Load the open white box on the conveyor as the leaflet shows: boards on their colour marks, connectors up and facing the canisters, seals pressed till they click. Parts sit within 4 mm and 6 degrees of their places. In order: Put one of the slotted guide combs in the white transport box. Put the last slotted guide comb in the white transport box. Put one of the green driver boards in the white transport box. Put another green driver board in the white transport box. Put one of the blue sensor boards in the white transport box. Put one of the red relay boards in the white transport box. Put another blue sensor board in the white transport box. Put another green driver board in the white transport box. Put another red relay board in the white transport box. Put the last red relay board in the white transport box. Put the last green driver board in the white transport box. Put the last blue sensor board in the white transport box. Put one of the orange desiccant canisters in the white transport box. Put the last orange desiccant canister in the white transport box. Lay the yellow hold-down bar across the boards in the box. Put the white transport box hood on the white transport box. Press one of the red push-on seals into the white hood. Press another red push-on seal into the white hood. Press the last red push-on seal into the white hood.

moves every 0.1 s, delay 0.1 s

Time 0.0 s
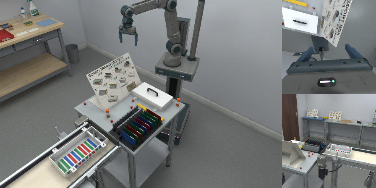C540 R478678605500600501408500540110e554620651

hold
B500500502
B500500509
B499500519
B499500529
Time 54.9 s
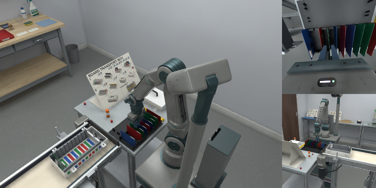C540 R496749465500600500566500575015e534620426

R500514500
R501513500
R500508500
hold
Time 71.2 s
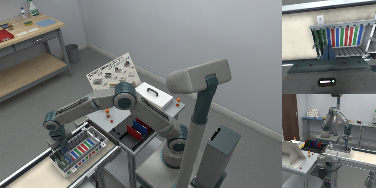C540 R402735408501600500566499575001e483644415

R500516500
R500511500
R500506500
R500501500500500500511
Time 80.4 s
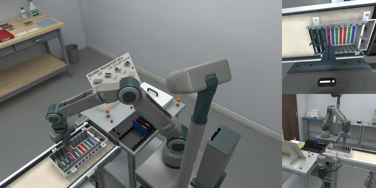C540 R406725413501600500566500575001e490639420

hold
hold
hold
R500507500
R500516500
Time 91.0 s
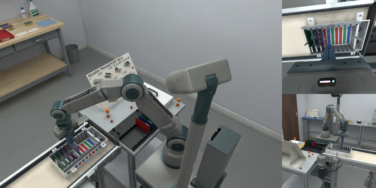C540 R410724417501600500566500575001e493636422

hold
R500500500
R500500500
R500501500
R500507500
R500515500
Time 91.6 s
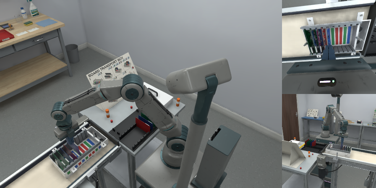C540 R410726417500600500566500575001e493636422

R500521500
R500524500
R500523500
R500520500
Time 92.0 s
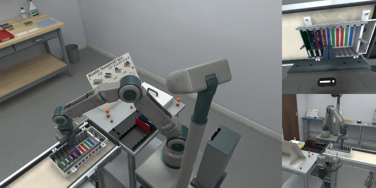C540 R410734417501600500566500575001e490638422

R500516500
R500511500
R500506500
R500502501500500500511
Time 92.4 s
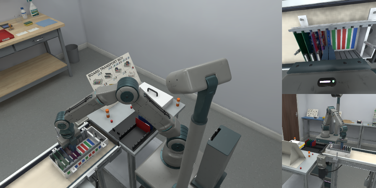C540 R410742417501600500566500575001e487641422

hold
hold
hold
hold
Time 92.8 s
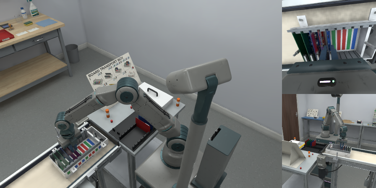C540 R410742417501600500566500575012e487641422

hold
R500490500
R501481500
R502478501
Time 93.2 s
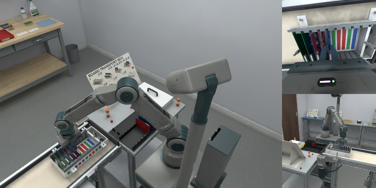C540 R410740417501600500566500575012e488640422

R506480503
R518479512
R533478522
R545482531
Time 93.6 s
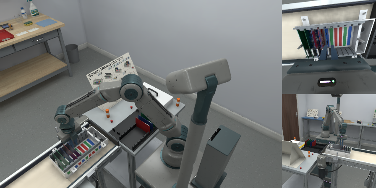C540 R413731419501600500566500575012e494636423

R551491535
R553498536
R554501537501500500503
R554502537
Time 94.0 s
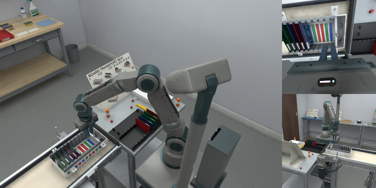C540 R438726436500600500566500575012e517624425

R554503536
R554503537
R554503537
R554502537
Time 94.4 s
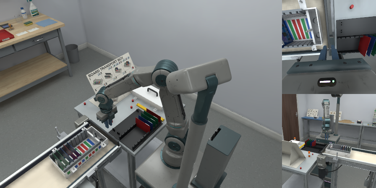C540 R459727449500600500566500575015e529620424

R554503536
R553503536
R553503536
R551505536
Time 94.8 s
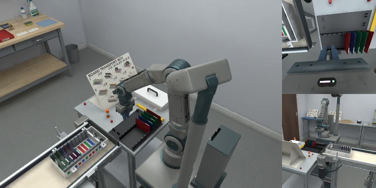C540 R483729465500600500566500575015e540618422

R549508534
R545512532
R540516528
R530522522
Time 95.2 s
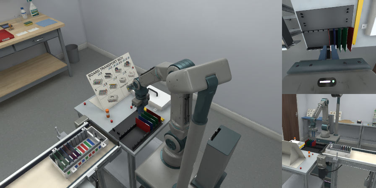C540 R504732479500600500566501575015e544618423

R520525515
R510522507
R503515502
R500508500
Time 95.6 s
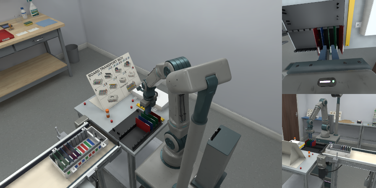C540 R514742486500600500566500575015e540619430

hold
hold
hold
hold
hold
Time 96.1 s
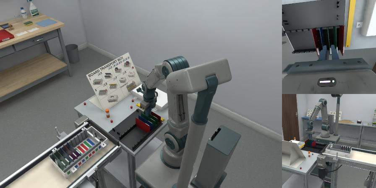C540 R514744486500600500566500575015e538620432

hold
R500509500
R499517500
R499519500499500499500
R500516500
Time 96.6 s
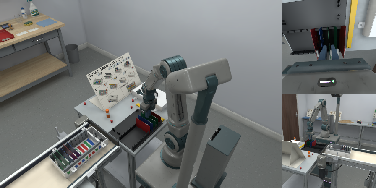C540 R514749486500600500566500575015e536621435

R500515500
R500513500
R500508500
hold
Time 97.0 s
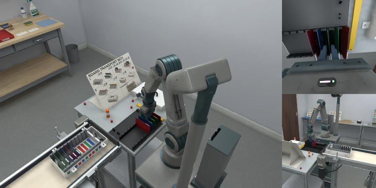C540 R514755486501600499566500575015e532623440

hold
R501500499500500500485
hold
R500500500
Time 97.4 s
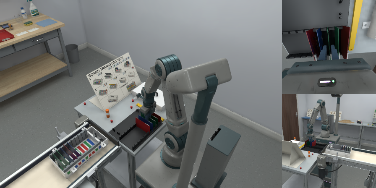C540 R514755486501600499566500575015e532623441

hold
hold
hold
hold
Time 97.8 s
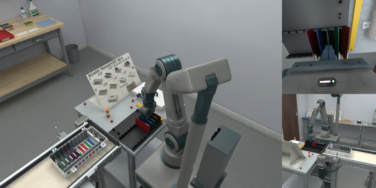C540 R514755486501600499566500575001e532623441

hold
R500488500
R500477500
R500474500
R500476500
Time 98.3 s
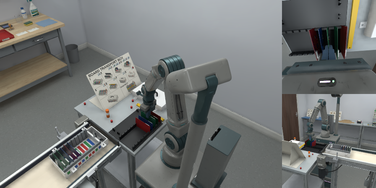C540 R514749486501600499566500575001e535621437

R499473500
R497467497
R488456492
R479449486
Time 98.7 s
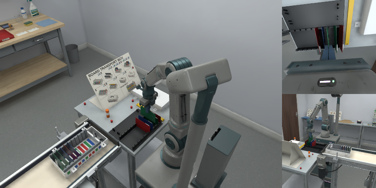C540 R513735485501600499566500575001e541619428

R468453478
R457463471
R449476467
R446487465
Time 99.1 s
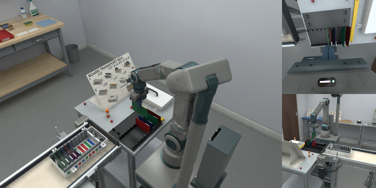C540 R497717475501600500566499575001e549618417

R446493464
R445496463
R444497463
R444497463
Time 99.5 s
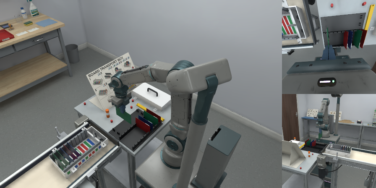C540 R473713459502600500566499575001e543618418

R445497463
R445497463
R445497464
R445498464
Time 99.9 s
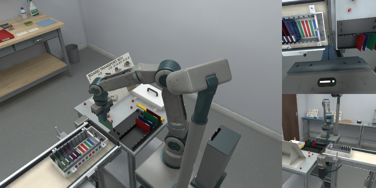C540 R446712442502600500566499575001e525621424

R447499465
R450500467
R454503469
R459508472
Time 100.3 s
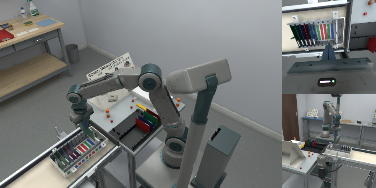C540 R426712429502600500566499575001e512626425

R470513480
R481515489
R492515496
R498514499
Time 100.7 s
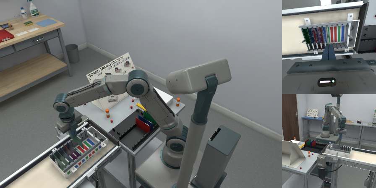C540 R414718421501600500566499575001e498633425

R500509500
hold
R501500501
hold
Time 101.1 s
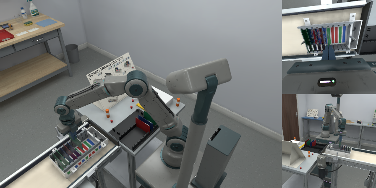C540 R414721421501600500566499575001e497634425

hold
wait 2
R500503500
R500506500
R500507500
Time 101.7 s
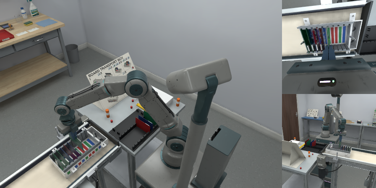C540 R414721421501600500566499575001e497634425

R500506500
R500506500
R500506501
R500504501
